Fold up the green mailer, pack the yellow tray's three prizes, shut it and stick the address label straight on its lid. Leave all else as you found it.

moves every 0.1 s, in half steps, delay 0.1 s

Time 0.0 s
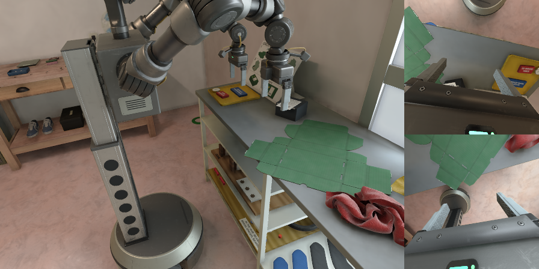C532 R553592443500600500532500405110e507511403 L534609540500600500468500595110e479509568

hold
B500500498
B500500492
B500500484
B500500475
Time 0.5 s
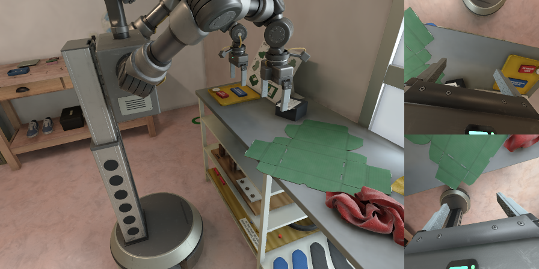C532 R552592442500600500530500405110e506511402 L534609539500600500470500595110e479509568

R499500496 B500500467
L499500496 B500500459
R497500496 B500500452
B500500446
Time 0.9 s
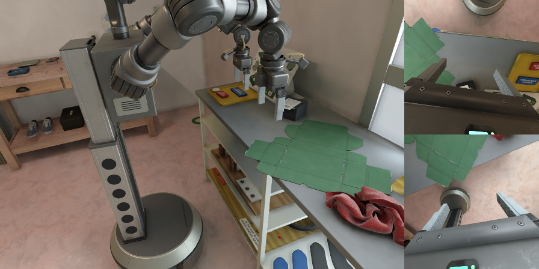C532 R545592427500600500520500402110e496511393 L537609525500600500480500598110e485509561

B500500439
L500498498 B500500434
B500500428
R498500498 B500500424
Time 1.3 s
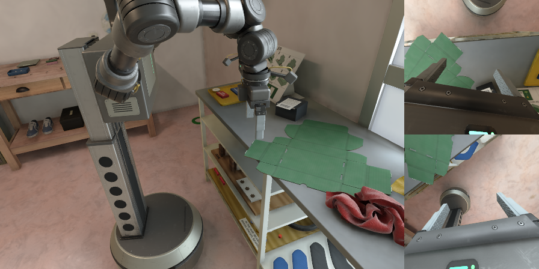C532 R528592403500600500502500400110e476511379 L539609501500600500498500600110e494509546

B500500421
L498500500 B500500417
R498498500 B500500415
B500500414
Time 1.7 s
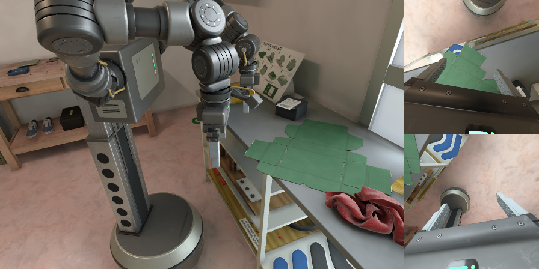C532 R501592377500600500479500402110e445511367 L534609470500600500521500598110e501509525

B500500414
B500500415
B500500414
B500500416
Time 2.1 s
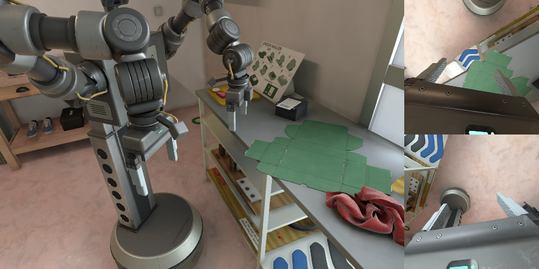C532 R466592357500600500455500411110e409511362 L522609439500600500545500589110e503510501

B500500420
B500500423
B500500428
B500500432
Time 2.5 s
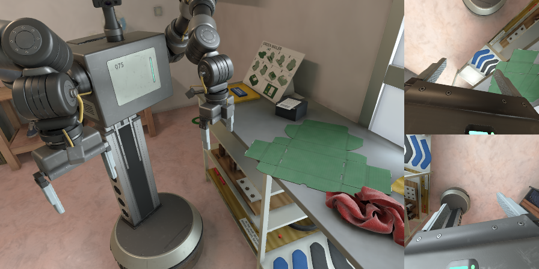C532 R431592348500600500436500423110e376511365 L503609414500600500564500577110e500510479

B500500439
R502500502 B500500444
B500500450
L502500502 B500500457
